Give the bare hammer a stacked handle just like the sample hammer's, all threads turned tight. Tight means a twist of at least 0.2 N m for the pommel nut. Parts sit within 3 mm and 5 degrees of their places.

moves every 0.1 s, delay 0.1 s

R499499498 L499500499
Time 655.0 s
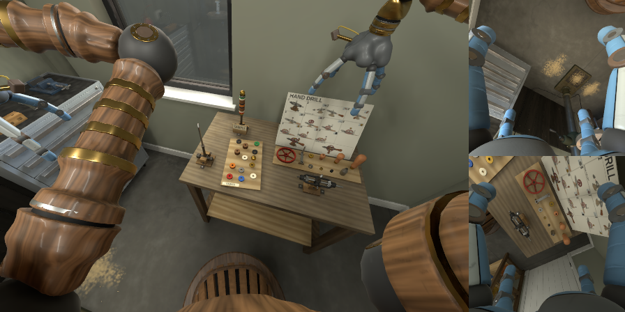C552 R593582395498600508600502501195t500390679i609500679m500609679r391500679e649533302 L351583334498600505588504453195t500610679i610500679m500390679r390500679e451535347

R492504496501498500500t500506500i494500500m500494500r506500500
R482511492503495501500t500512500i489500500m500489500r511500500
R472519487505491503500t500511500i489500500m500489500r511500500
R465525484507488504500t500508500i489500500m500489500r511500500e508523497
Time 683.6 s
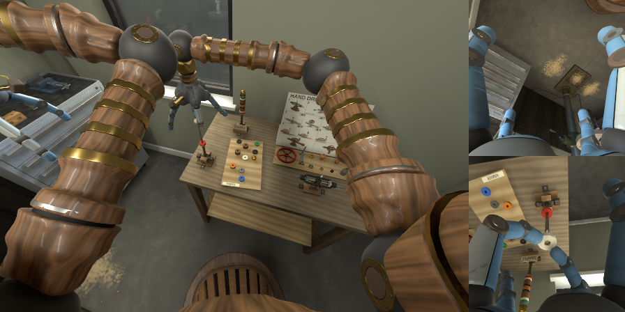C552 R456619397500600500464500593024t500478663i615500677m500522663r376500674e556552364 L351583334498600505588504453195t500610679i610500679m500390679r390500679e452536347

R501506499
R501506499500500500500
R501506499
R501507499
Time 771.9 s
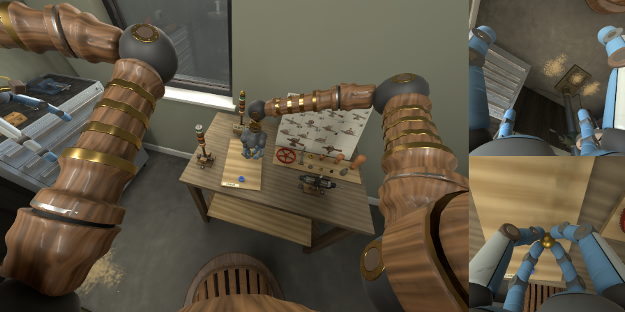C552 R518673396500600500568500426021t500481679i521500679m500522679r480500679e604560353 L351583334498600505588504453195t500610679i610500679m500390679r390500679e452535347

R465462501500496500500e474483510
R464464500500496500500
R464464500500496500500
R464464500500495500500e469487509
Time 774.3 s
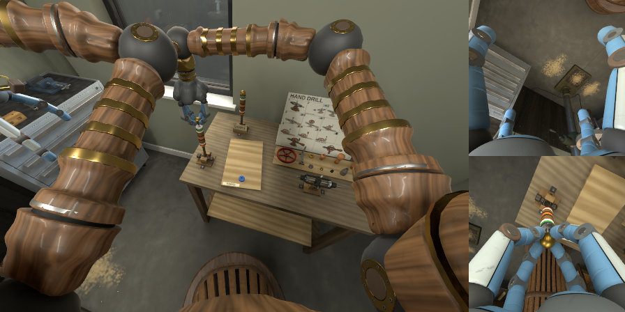C552 R456617397500600500584500446021t500481679i521500679m500522679r480500679e554538361 L351584334498600505588504453195t500610679i610500679m500390679r390500679e453535347

R501504499500498500500
R501505499
R501505498
R501504498
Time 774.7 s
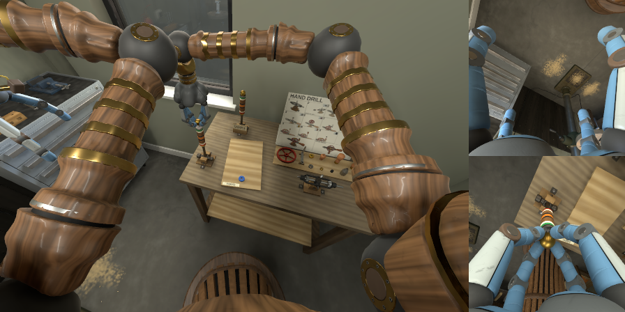C552 R455619397500600500586500448021t500481679i521500679m500522679r480500679e554539362 L351583334498600505588504453195t500610679i610500679m500390679r390500679e452535347

R501503499
R501503499
R501502499
hold
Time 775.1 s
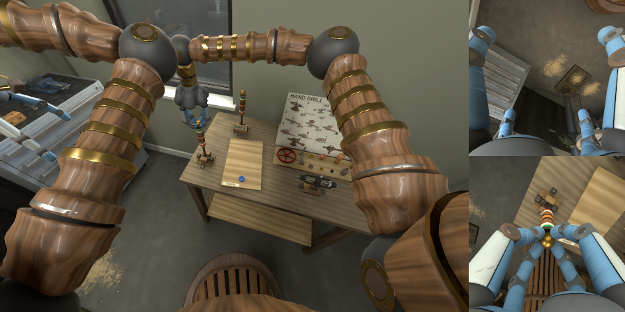C552 R456621397500600500586500448021t500481679i521500679m500522679r480500679e554541362 L351583334498600505588504453195t500610679i610500679m500390679r390500679e452535347

Rt500507497i490499495m501489495r508501496
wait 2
R501501499500509500500t500508496i489499494m501487494r510501495e497500500
R501501499500521500500e496493498
R501501499500534500500i489500494m500487494r510500495e495488497
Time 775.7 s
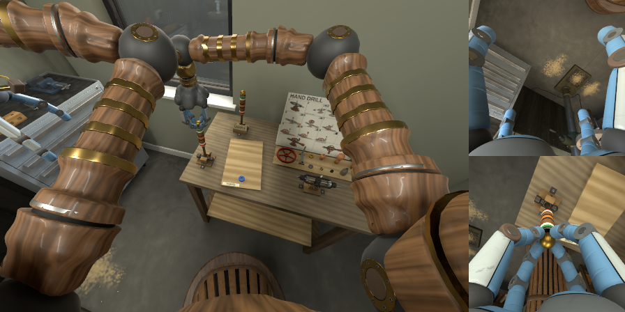C552 R455621397500600500580500440021t500481679i521500679m501522679r480501679e554540362 L351584334498600505588504453195t500610679i610500679m500390679r390500679e452535347

R501501499500544500500i489501494e495489497
R501501499500549501500e495491498
R501501499500550501500
R501501498500550500500m498487494r509499496e494494498
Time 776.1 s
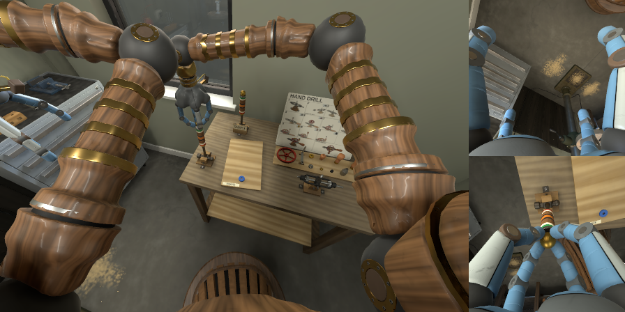C552 R456621397500600500527500404021t500481679i521500679m502522679r480501678e552534361 L351584334498600505588504453195t500610679i610500679m500390679r390500679e452535347

R501501498500549500500e493491497
R500501498500549500500e493491497
R500501498500550500500e493492497
R500501498500550501500e493492497
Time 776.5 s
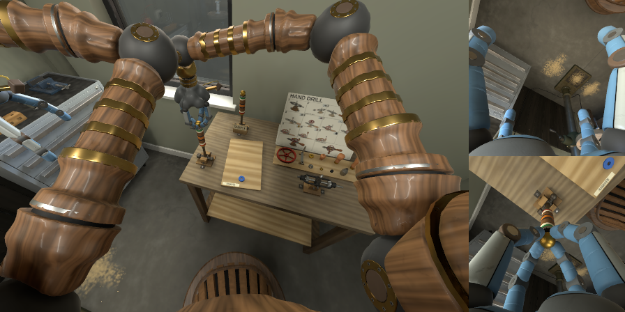C552 R456621397500600501454501411021t500481680i521499679m501521679r480500679e551529359 L351584334498600505588504453195t500610679i610500679m500390679r390500679e452535347

R500501498500549501500
R499501498499549501500e492493497
R499501499499550500500
R499501499500550500500i489503495m498488494e490491496
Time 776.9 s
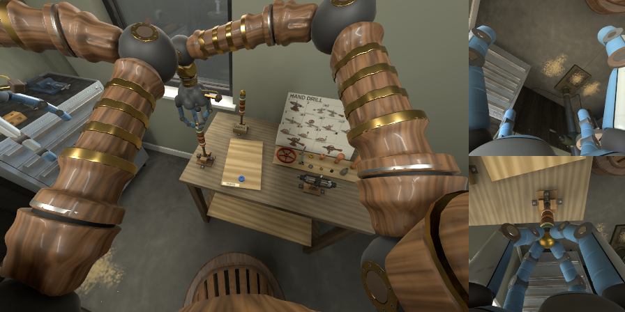C552 R456621397500600500406500466021t500481680i521499679m501521679r480500679e549524357 L351583334498600505588504453195t500610679i610500679m500390679r390500679e452535347

R499500499500549500500
R499501499500549501500e490491495
R499501499500550501500
R499501499500551500500e489490494
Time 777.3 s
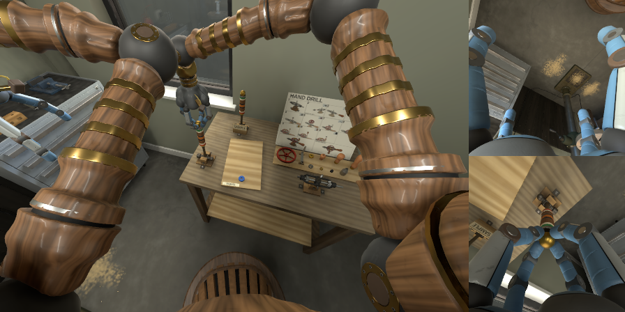C552 R456621397500600500408500539021t500480680i521500679m500521679r480499679e546518355 L351583334498600505588504453195t500610679i610500679m500390679r390500679e452535347

R499501499500552500500
R499501499500552501500e488490494
R499501500500552501500
R499501500500552500500i490501495m501489494r510501494e487492493
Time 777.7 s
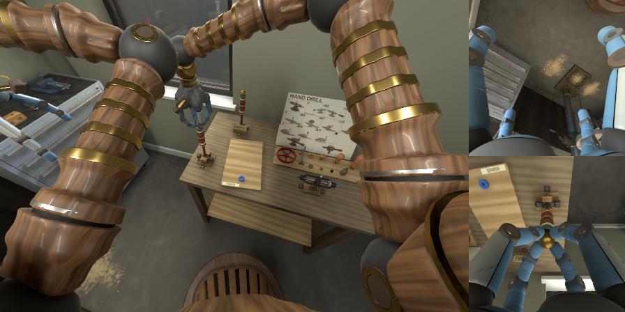C552 R456622397500600500462500592021t500480680i520500678m499521679r479499679e542512351 L351584334498600505588504453195t500610679i610500679m500390679r390500679e452536347

R500501500501551500500
R500501500501549501500
R500500500500548501500e496501500
R500500500500548501500e498505503
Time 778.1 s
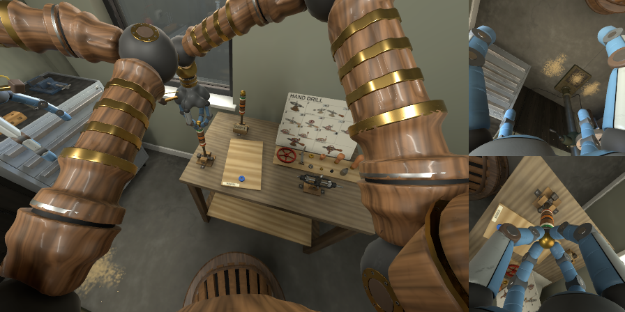C552 R456622397500600500536500593021t500481680i520500678m499521679r479499678e538507348 L351584334498600505588504453195t500610679i610500679m500390679r390500679e453535347

R500501500500548500500e499505503
R500500499501547500500e498504502
R500500499501547500500t500509495r511501495e499504502
R500500499500544501500i491500495e502507504
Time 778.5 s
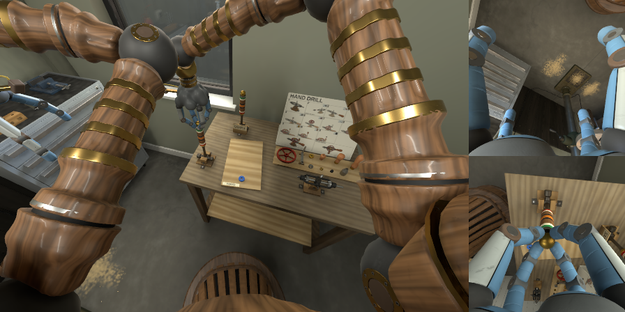C552 R456622397500600500588500547021t500481679i520501678m499522679r479500678e537507348 L351584334498600505588504453195t500610679i610500679m500390679r390500679e452535347

R501500500500539501500e506513509
R501500499500528500500e508515510
R501500499500513500500
hold
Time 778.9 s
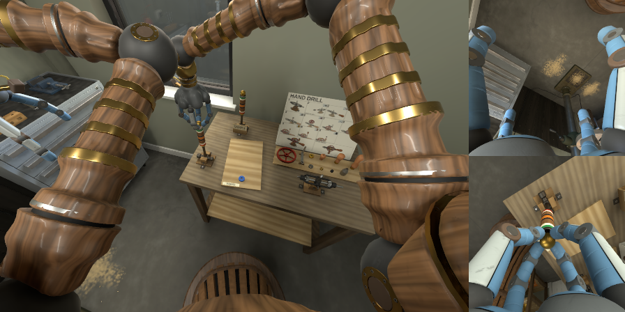C552 R455622397500600500600500499021t500482679i520500678m500522679r480501678e540510349 L351583334498600505588504453195t500610679i610500679m500390679r390500679e452535347

R501500499
hold
R501500499500499500500t500505498i495500498m500493497r506500498
R501500499500496500500t500501500i499500500m500499500r501500500e503510506
R501501499500494500500t500499500i501500500m500501500r499500500e506514508
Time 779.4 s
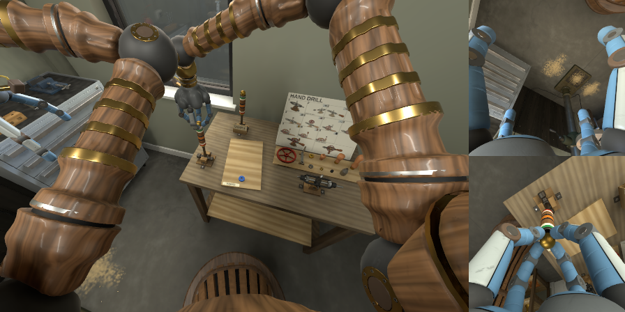C552 R456622397500600500600500499021t500481679i521501678m500522679r479500679e540510350 L351584334498600505588504453195t500610679i610500679m500390679r390500679e453535347

R501501499500493501500t500498500i501500500m500501500r498500500
R501500499500490500500t500498499i502500499m500502499r498500499e507515508
R501499499500483500500t500497499i503500499m500502499r498500499e512524513
R502500499500473500500t500493500i506499500m500505499r495500500e518536518
